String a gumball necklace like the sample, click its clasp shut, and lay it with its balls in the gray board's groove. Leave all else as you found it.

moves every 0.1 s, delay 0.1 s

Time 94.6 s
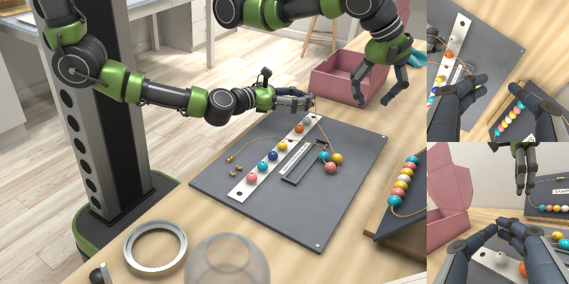C536 R562611447599499486486500401000t500491645i512507647m488506647e423579440 L592597424499600500598500479033t500526646i512475646m488475647e516562488

hold
hold
hold
R499503500
R499506499
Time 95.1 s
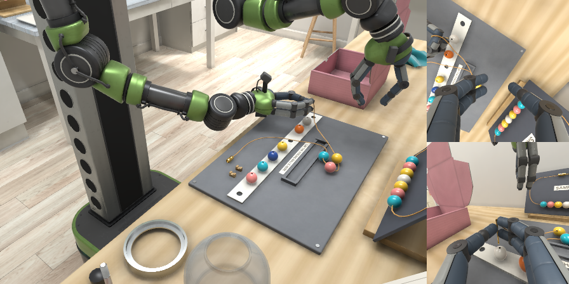C536 R562614447599500487487500401000t500491645i512507647m488506647e425579440 L592597424499600500598500479033t500526646i512475646m488475647e516562488

R499508499
R499509500
R499509500
R499509501
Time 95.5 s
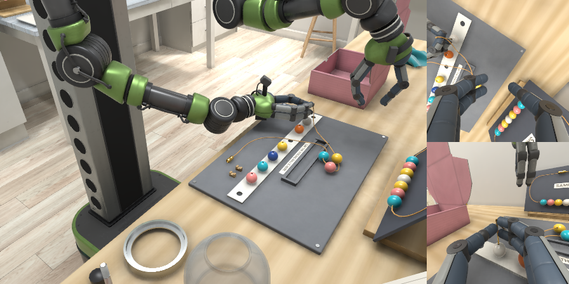C536 R562616447599500486486500401000t500491645i512507647m488506647e426579440 L592597424499600500598501479033t500526646i512475646m488475647e516562488

R499506501
hold
hold
hold
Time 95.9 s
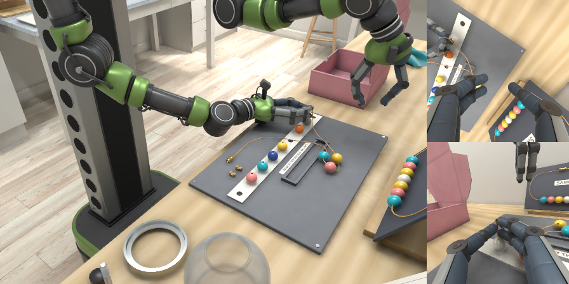C536 R562618447599500487487500401000t500491645i512507647m488506647e427579440 L592597424499600500598501479033t500526646i512475646m488475647e516562488

hold
hold
Rm500494497
Rt500503498i500498498m500499498
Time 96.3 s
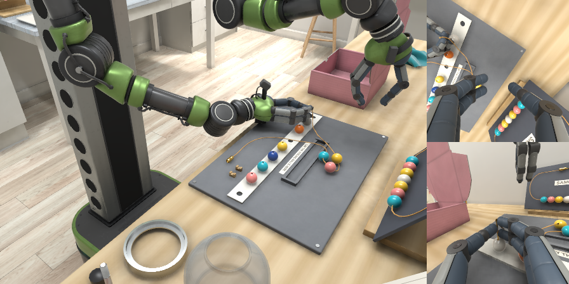C536 R562619447599500487487500401000t500491645i512507647m488506647e427579440 L592597424499600500598501479033t500526646i512475646m488475647e516562488

Rt500496500i500505499m500505499
Rt500493501i500508500m500508500
Rt500493501i500508500m500508500
hold
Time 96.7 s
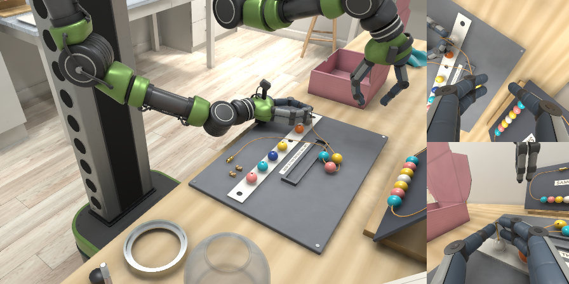C536 R562618447599500487487500401008t500487645i512512646m488511646e427579440 L592597424499600500598501479033t500526646i512475646m488475647e516562488

Rt500498500i500502500
Rm500501500
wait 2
R497499500 L496500503
R489498501 L485504512500502500500
R478495503 L473508523
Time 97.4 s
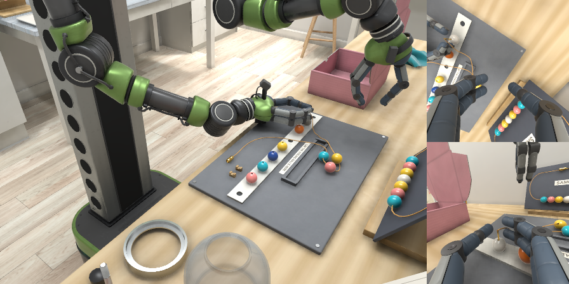C536 R562618447599500487487500401014t500484645i512515646m488515646e427579440 L592597424499600500598500479033t500526646i512475646m488475647e516562488

R463489506 L460512534500504499500
R453482508 L452515541500504499500
R448477508 L448520543500505500500
R453476507 L450524541500504500500
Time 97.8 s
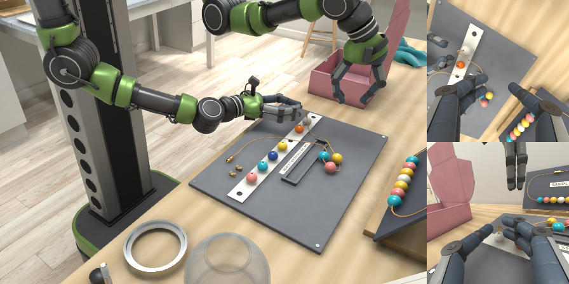C536 R552616449599500487487500401014t500484645i512515646m488515646e416580440 L581600433500600500597500475033t500526646i512475646m488475647e507570497

R469483504 L457528535500504500500
L466526526500503500500
L480518516
L491509507
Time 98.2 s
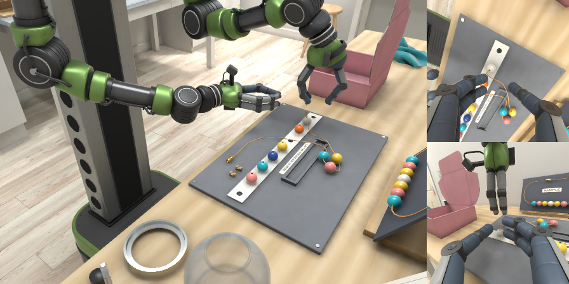C536 R540610450599500487487500401014t500484645i512515646m488515646e402580440 L566609445501600500596499471033t500526646i512475646m488475647e493578511

hold
hold
hold
L498511501500505500500
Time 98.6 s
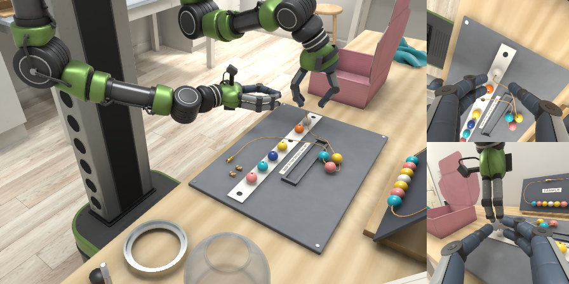C536 R541610450599500487487500401014t500484645i512515646m488515646e402580440 L564611447500600500595500470033t500526646i512475646m488475647e491578514

L499523501500510500500
L499532501500512501500
L499531501500511500500
L499525500
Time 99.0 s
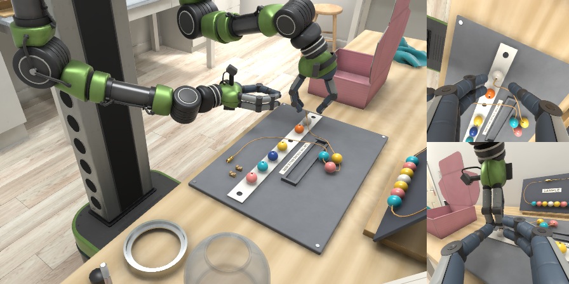C536 R540610450599500487487500401014t500484645i512515646m488515646e402580440 L564617447500600500593500462033t500526646i512475646m488475647e490579515

L499519500
L499511500500501500500
hold
hold
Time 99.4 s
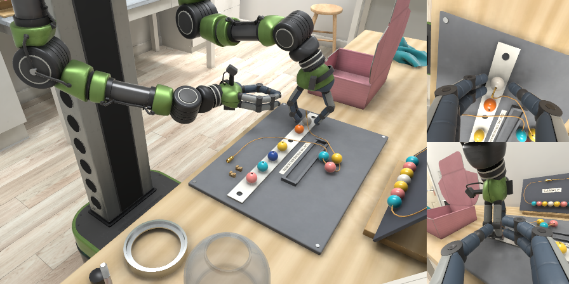C536 R540610450599500487487500401014t500484645i512515646m488515646e402580440 L564624447500600500590500457033t500526646i512475646m488475647e489579516

hold
Lt500496500i500504500m500505500
Lt500495500m500506500
Lt500495500i500504500
Lt500495500i500504500m500506500
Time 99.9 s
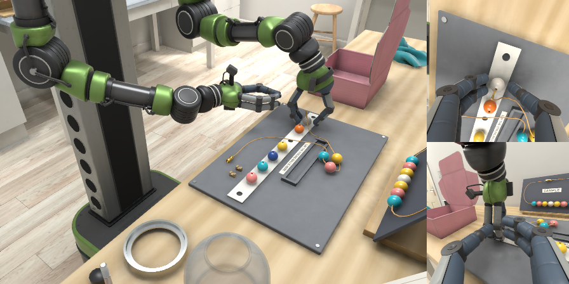C536 R540610450599500487487500401014t500484645i512515646m488515646e402580440 L564625447500600500590500457028t500523646i512478646m488478647e489579516

Lt500495500i500504500m500506500
Lt500495500i500504500m500506500
Lt500499500i500504500m500503500
Li500504500m500501499
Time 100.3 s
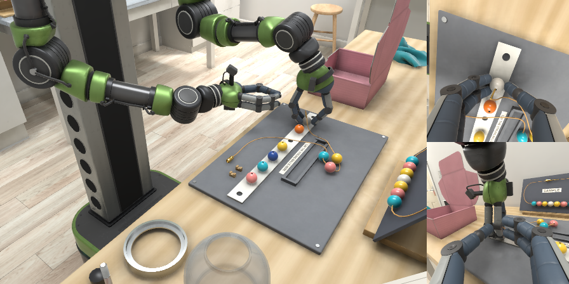C536 R540610450599500487487500401014t500484645i512515646m488515646e402580440 L564625447500600500590500457018t500518646i512482646m488483647e489579516

Lt500500499i500505500
Lt500495498i500501499m500504498
Lt500494498m500505499
Li500500499
